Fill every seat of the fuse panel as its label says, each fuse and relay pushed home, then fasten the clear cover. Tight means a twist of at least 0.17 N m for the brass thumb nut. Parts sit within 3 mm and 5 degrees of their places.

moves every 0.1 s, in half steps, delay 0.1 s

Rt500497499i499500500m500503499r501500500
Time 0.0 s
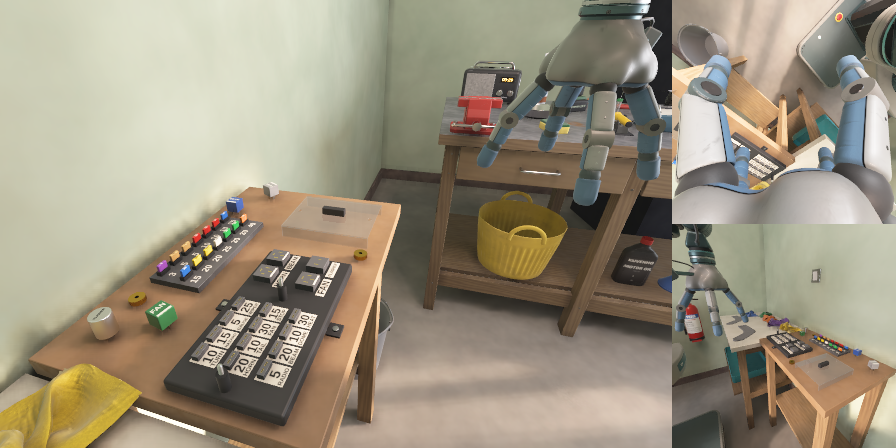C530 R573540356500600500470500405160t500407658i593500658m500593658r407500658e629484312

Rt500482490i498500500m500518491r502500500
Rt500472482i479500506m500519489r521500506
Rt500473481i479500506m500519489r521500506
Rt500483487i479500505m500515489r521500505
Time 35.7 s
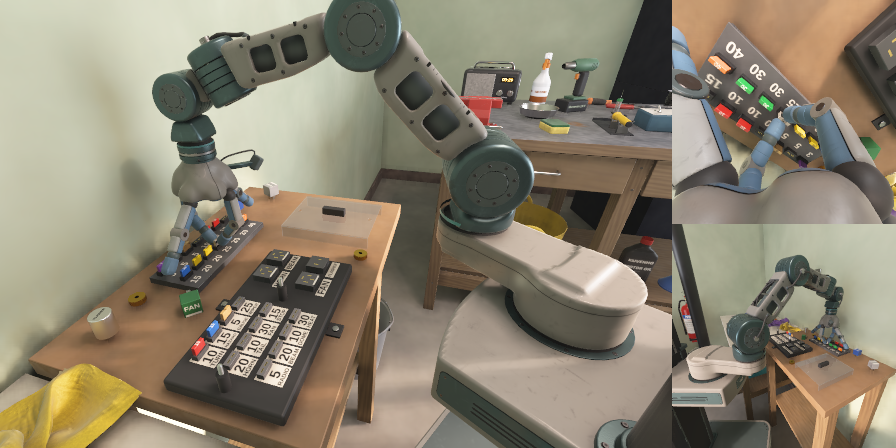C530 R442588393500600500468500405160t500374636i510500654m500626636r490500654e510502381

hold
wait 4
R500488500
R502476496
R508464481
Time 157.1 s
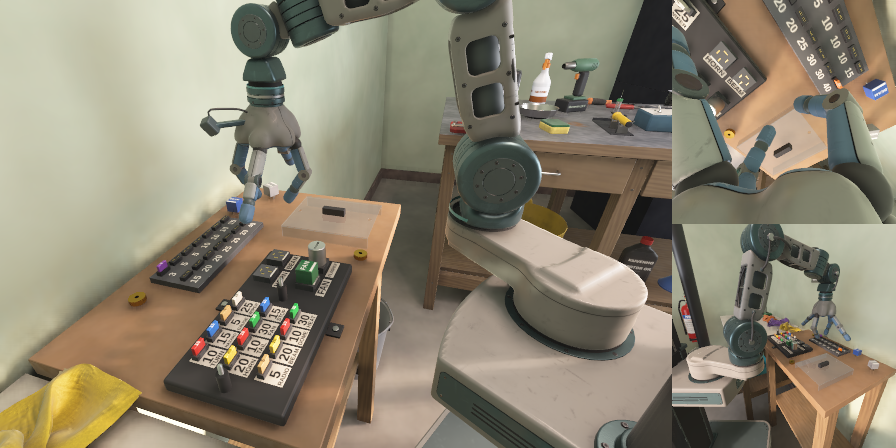C530 R468567400495600500519501598160t500374636i530500657m500627635r470500657e542486381

R416502603503514508500
R418506603503514510500
R419520598505512509500
R426538589505512507500
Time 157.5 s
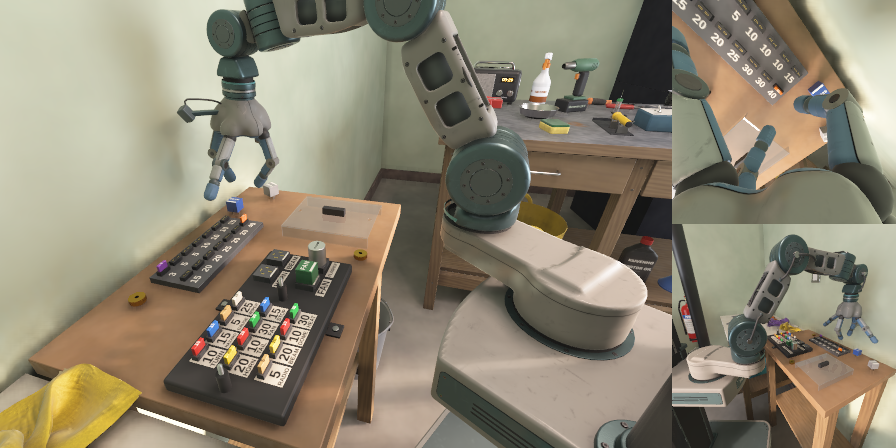C530 R451568422490599502528501596160t500374636i530500657m500627635r470500657e525494389

R445556563503508506500
R468564536502506504500
R486548514502502504500
R492528501
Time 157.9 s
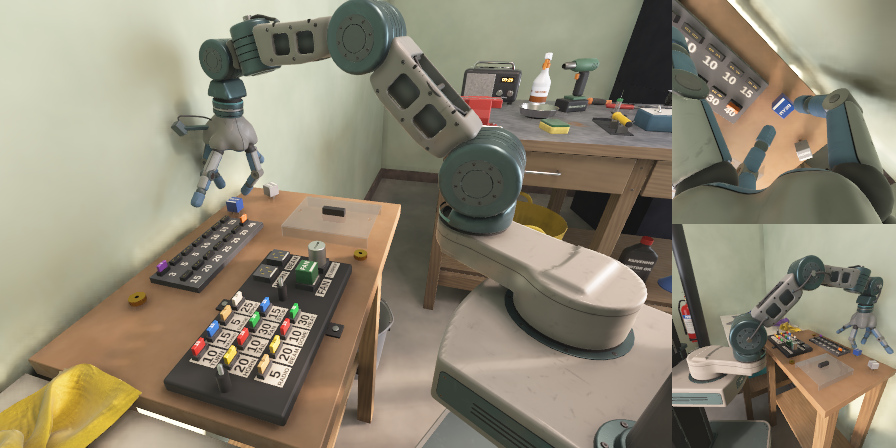C530 R442579434488599504533500594160t500374636i530500657m500627635r470500657e513505397

R498512498
hold
hold
hold
R500508498
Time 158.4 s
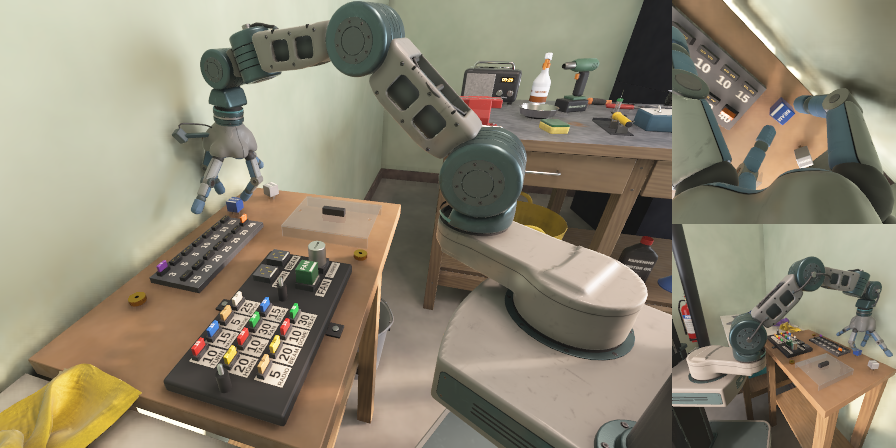C530 R441582434487599505533500595160t500374636i530500657m500627635r470500657e512505397

R500516498
R500520500
R502520500
R502516500
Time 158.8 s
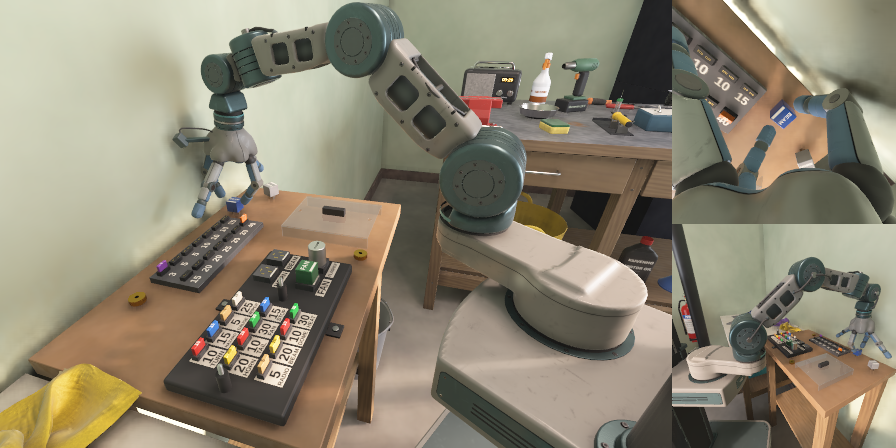C530 R441584433487599505533500595160t500374636i530500657m500627635r470500657e512506397

R500512500
hold
hold
hold
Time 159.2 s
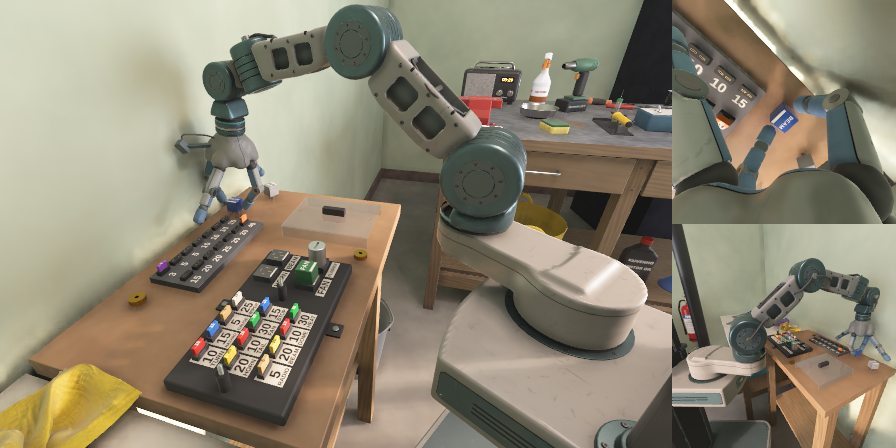C530 R441587434487599505533500595160t500374636i530500657m500627635r470500657e512506398

Ri492500501r508500501
Ri487500497r514500497
Ri483500494r517500494
Ri482500492r518500492
Ri482500491r518500491
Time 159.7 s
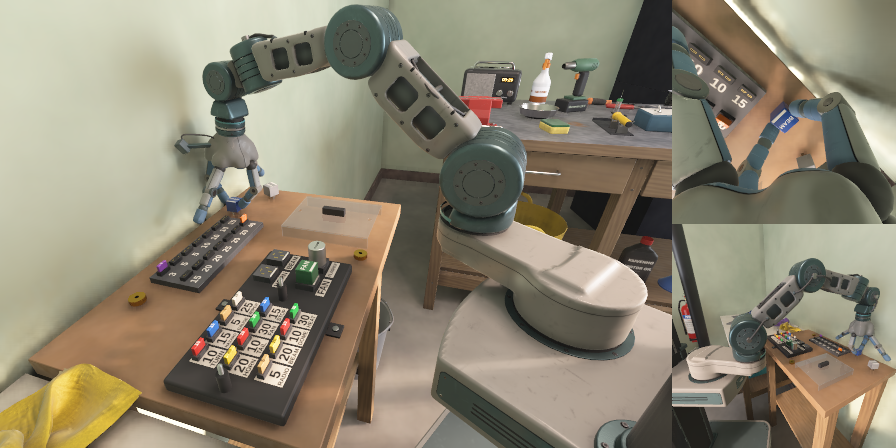C530 R441587434487599505533500595160t500374636i522500656m500627635r478500657e512506397

Ri482500491r518500491
hold
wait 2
R500488500
R502474498
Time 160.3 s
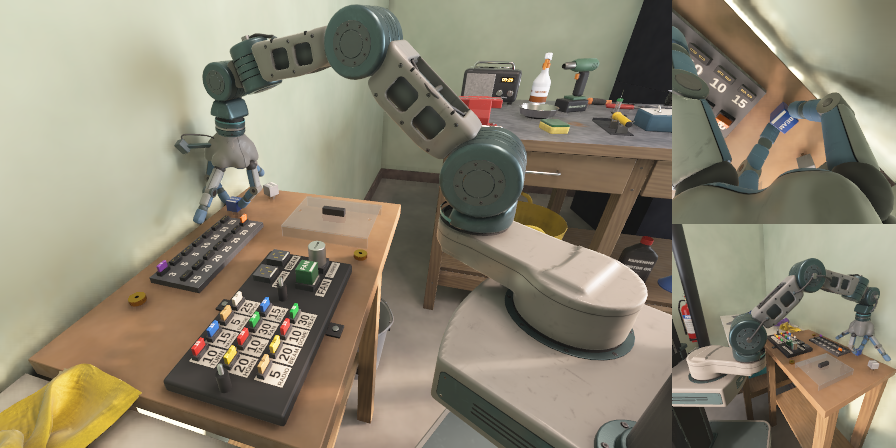C530 R441587434487599505533500595160t500374636i521500656m500627635r479500656e512506397

R509452487500490500500e520486496
R519438470500474500500
R539444439500448500500
R554460409500426500500
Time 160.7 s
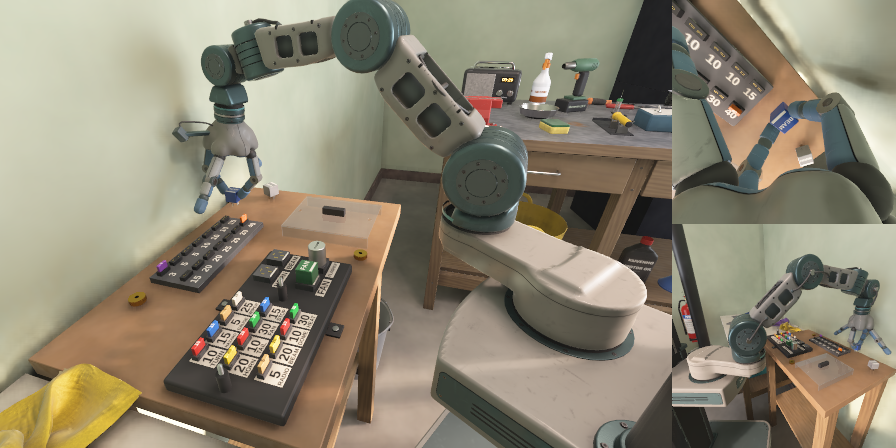C530 R443578431486599504524500597160t500374636i521500656m500627635r479500656e516503396

R562478394500414498500
R564492392498410498500
R563500390498408498500
R563500390498408498500
